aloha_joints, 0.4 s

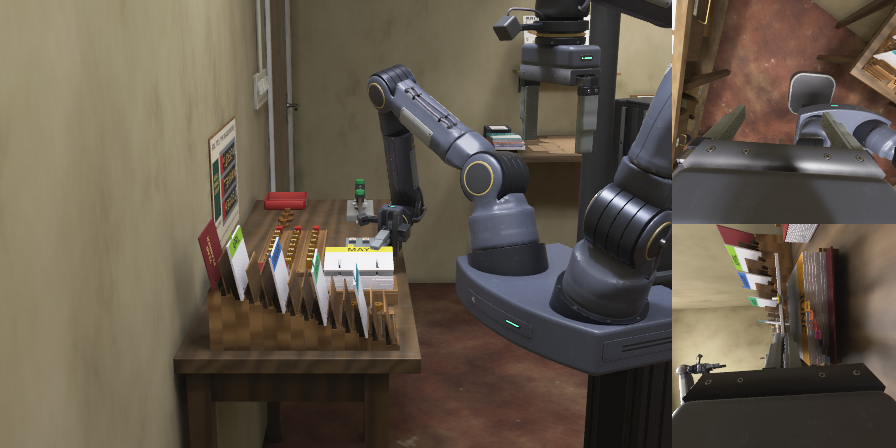R joints 64 43 -27 111 57 97 -95, 244 -386 91, 68 70 -19, -8 -18 -98, 3. L joints 19 -11 18 84 -17 105 -6, 302 326 443, 0 0 -100, 0 -100 0, 110. Torso joints 568. Base. Camera 981 1258 619, -35 -90 -25, -93 37 -1
[0.331, -0.185, 0.315, 1.473, -0.303, 1.826, -0.100, 1.00, 1.118, 0.747, -0.473, 1.938, 0.989, 1.685, -1.663, 0.03, 0.568, 0.000, 0.000, 0.000]

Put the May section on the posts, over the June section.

[0.331, -0.185, 0.315, 1.473, -0.303, 1.826, -0.101, 1.00, 1.122, 0.768, -0.470, 1.929, 0.993, 1.675, -1.668, 0.12, 0.568, 0.000, 0.000, 0.000]
